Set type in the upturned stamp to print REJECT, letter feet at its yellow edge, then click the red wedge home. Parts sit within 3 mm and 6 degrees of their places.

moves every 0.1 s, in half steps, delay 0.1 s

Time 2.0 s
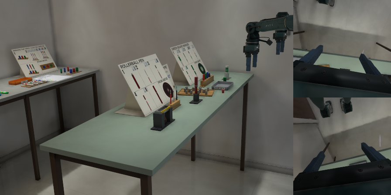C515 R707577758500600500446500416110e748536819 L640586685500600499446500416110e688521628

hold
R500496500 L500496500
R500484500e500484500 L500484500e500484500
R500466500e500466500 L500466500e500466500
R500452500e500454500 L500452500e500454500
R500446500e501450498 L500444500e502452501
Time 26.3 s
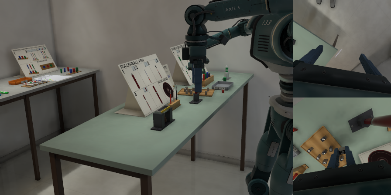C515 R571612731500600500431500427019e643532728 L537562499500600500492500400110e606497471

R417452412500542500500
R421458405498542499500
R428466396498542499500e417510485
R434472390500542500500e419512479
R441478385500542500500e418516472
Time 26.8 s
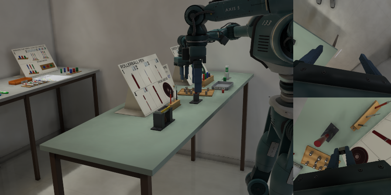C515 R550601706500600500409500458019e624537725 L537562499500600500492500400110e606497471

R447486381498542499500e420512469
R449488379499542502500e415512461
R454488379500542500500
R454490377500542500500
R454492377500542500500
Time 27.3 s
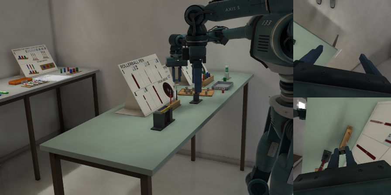C515 R537597674500600500400500494019e602541716 L537562499500600500492500400110e606497471

R457494375499542502500
R457494375498542501500
R458494380498542499500
R460494385500540500500
R468494399500534500500
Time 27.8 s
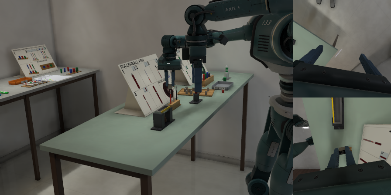C515 R526595641501600500405501531019e581544696 L537562499500600500492500400110e606497471

R474496418499526502500
R481496443499518502500
R486498461499510502500
R490500476
R496500486
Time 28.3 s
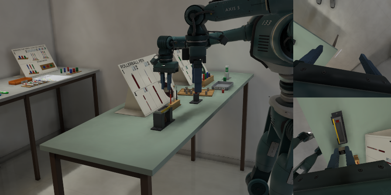C515 R520594625500600500412500548019e572544679 L537562499500600500492500400110e606497471

R498500493
hold
R500500500
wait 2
R499508502
R499518502
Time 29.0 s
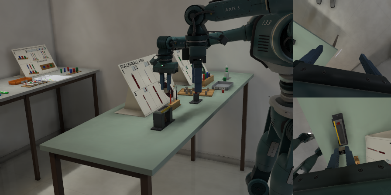C515 R520594623499600500412499548019e571544678 L537562499500600500492500400110e606497471

R499536504501500498500
R499546504
R499544502
R500534500
R500522500
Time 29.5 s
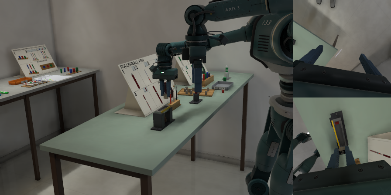C515 R520602623500600500412500548019e572548677 L537562499500600500492500400110e606497471

R500514500
hold
hold
hold
R500502500
R501506498
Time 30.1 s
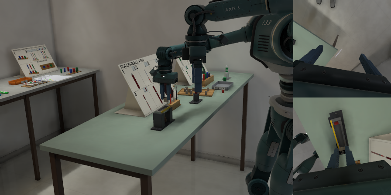C515 R520606623500600500412500548019e572549677 L537562499500600500492500400110e606497471

R501510498
R500510500
R500510500
R500512500
R500512500
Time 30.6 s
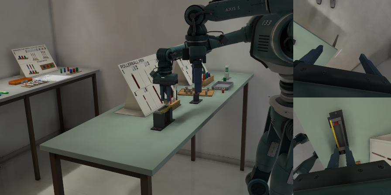C515 R520608623500600500412500548019e572550677 L537562499500600500492500400110e606497471

R500510500
R500510500
R500510500
R500510500
R500510500
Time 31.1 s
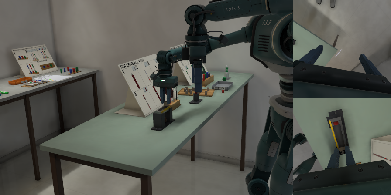C515 R520611623500600500412500548019e573551676 L537562499500600500492500400110e606497471

R500510500
R500510500
R502508501
R503504503
R503500505
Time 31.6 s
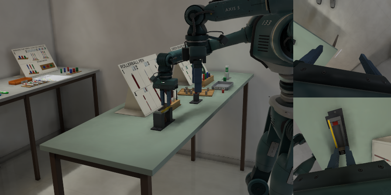C515 R520614623500600500412500548019e573552676 L537562499500600500492500400110e606497471

hold
hold
R499500502500502500510
R499500502500502500508
hold
